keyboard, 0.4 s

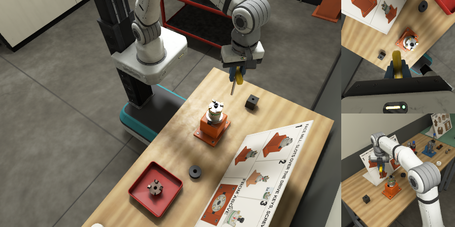R 169 570 495, 1 100 1, -100 1 -9, 17. Base. Camera 864, -7 84 54, 100 8 0

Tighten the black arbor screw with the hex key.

> a50 r9 s29 q2 x17
